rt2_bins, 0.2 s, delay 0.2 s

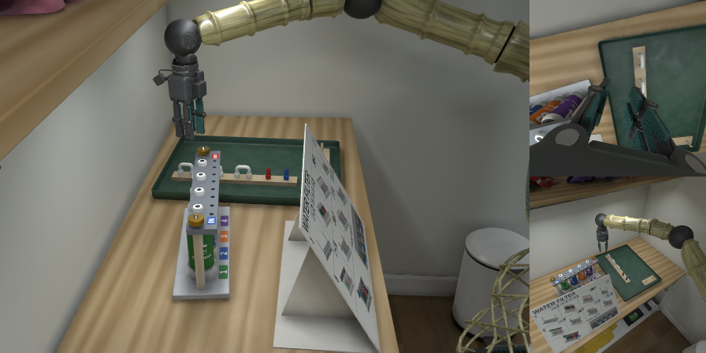R 975 -253 990, -1 0 -100, -53 -85 0, 32. Base. Camera 815 1046 1557, -2 -88 -48, -100 2 0

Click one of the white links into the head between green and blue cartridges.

0 135 109 111 128 127 156 181 128 128 128
